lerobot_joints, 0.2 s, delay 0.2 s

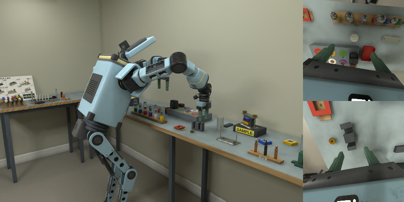R joints -22 130 17 95 119 -53 91, 494 -446 90, 0 0 -100, 96 29 0, 62. L joints 125 9 -82 95 100 -98 88, 431 -26 247, 0 0 -100, 0 100 0, 110. Torso joints 414. Base. Camera -566 -1667 541, 47 86 -20, 88 -48 -1
{"right_j1.pos": -22.3, "right_j2.pos": 130.1, "right_j3.pos": 16.7, "right_j4.pos": 94.8, "right_j5.pos": 118.7, "right_j6.pos": -53.1, "right_j7.pos": 91.0, "right_grip.pos": 56, "left_j1.pos": 125.4, "left_j2.pos": 9.2, "left_j3.pos": -82.1, "left_j4.pos": 95.5, "left_j5.pos": 100.3, "left_j6.pos": -98.4, "left_j7.pos": 87.7, "left_grip.pos": 100, "t1.pos": 413.6, "forward.pos": 0.0, "left.pos": 0.0, "turn_left.pos": 0.0}

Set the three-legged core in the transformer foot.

{"right_j1.pos": -19.3, "right_j2.pos": 131.8, "right_j3.pos": 15.5, "right_j4.pos": 100.4, "right_j5.pos": 118.1, "right_j6.pos": -52.1, "right_j7.pos": 96.0, "right_grip.pos": 56, "left_j1.pos": 125.4, "left_j2.pos": 9.3, "left_j3.pos": -82.0, "left_j4.pos": 95.5, "left_j5.pos": 100.3, "left_j6.pos": -98.4, "left_j7.pos": 87.7, "left_grip.pos": 100, "t1.pos": 413.0, "forward.pos": 0.0, "left.pos": 0.0, "turn_left.pos": 0.0}
